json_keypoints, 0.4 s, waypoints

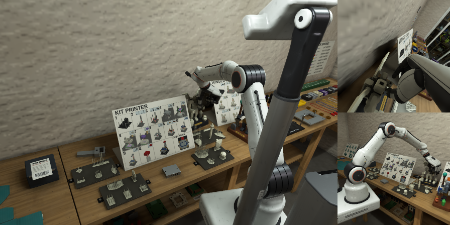R 804 -55 142, 17 5 -98, 41 -91 2, 22, tips 22 36 176, 22 98 178, 9 61 104, -14 57 93, -30 56 83. Base. Camera -433 507 853, 83 -22 -51, -22 -97 6
{"arm": {"points": [783.3, -61.3, 260.5, 795.1, -35.5, 142.1, 812.3, -73.9, 142.9], "thumb": [21.5, 36.0, 176.4], "index": [21.5, 97.6, 177.8], "middle": [9.0, 61.1, 104.2], "ring": [-13.9, 57.1, 93.3], "little": [-30.3, 56.2, 83.3]}, "base": [0.0, 0.0, 0.000]}

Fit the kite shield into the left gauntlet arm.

{"arm": {"points": [781.1, -60.5, 319.7, 792.2, -35.2, 201.0, 809.9, -73.8, 202.1], "thumb": [21.5, 35.3, 176.3], "index": [22.0, 97.0, 177.7], "middle": [8.8, 61.6, 104.9], "ring": [-13.9, 57.1, 93.0], "little": [-30.2, 55.8, 84.4]}, "base": [0.0, -0.3, 0.000]}
